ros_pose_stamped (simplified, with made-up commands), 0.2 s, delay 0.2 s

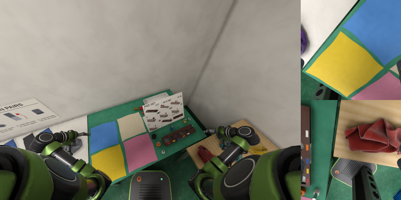R 359 -461 1032, 0 0 -100, -77 -64 0, 126, tips 0 -75 146, 12 74 147, -12 74 147. L 329 500 1033, 0 0 -100, 86 -50 0, 126, tips 0 75 145, 12 -74 147, -12 -74 147. Base. Head 0 50. Camera 113 1 1773, 64 0 -77, 0 -100 0
right_pose: {position: {x: 0.3593, y: -0.4611, z: 1.0320}, orientation: {x: 0.906, y: -0.422, z: 0.002, w: 0.001}}
right_gripper: {position: 0.1261}
right_thumb: {thumb_x: 0.0000, thumb_y: -0.0749, thumb_z: 0.1456}
right_index: {index_x: 0.0115, index_y: 0.0736, index_z: 0.1467}
right_middle: {middle_x: -0.0115, middle_y: 0.0736, middle_z: 0.1467}
left_pose: {position: {x: 0.3295, y: 0.4995, z: 1.0326}, orientation: {x: 0.867, y: 0.499, z: 0.000, w: 0.000}}
left_gripper: {position: 0.1261}
left_thumb: {thumb_x: 0.0000, thumb_y: 0.0752, thumb_z: 0.1454}
left_index: {index_x: 0.0115, index_y: -0.0741, index_z: 0.1465}
left_middle: {middle_x: -0.0115, middle_y: -0.0741, middle_z: 0.1465}
base: {forward: 0.0000, left: 0.0000, turn_left: 0.000}
head: {pan: 0.001, tilt: 0.873}

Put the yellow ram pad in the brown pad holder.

right_pose: {position: {x: 0.3580, y: -0.4618, z: 1.0320}, orientation: {x: 0.906, y: -0.422, z: 0.002, w: 0.001}}
left_pose: {position: {x: 0.3282, y: 0.4987, z: 1.0333}, orientation: {x: 0.867, y: 0.499, z: 0.001, w: 0.001}}
base: {forward: 0.0728, left: -0.0150, turn_left: -0.104}
